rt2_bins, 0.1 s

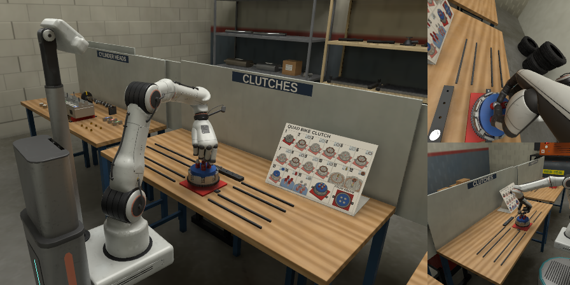R 542 126 117, 9 16 -98, -44 -88 -18, 0, tips 25 52 155, 26 80 156, 9 64 89, -14 60 80, -31 59 72. Base. Camera -380 -932 755, 62 69 -36, 75 -66 2

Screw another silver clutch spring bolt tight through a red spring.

0 128 129 128 128 128 82 254 128 128 128 128 128 128 128 128 128 128 128 128 128 128 128 128 128 128
